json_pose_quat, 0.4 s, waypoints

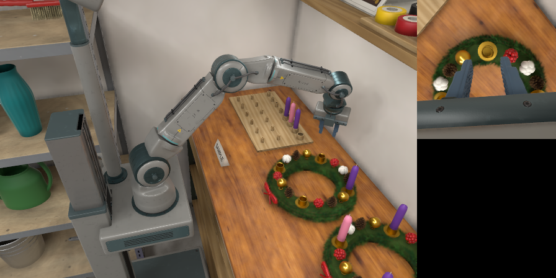R 710 35 189, 16 20 -97, 77 -63 0, 36. Base. Camera 84 -814 909, 16 77 -61, 97 -22 -2
{"arm": {"position": [0.710, 0.035, 0.189], "rotation": [0.056, -0.896, -0.425, -0.116], "gripper": 0.036}, "base": [0.000, 0.000, 0.000]}

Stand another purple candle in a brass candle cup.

{"arm": {"position": [0.712, 0.185, 0.167], "rotation": [0.057, -0.896, -0.425, -0.116]}}
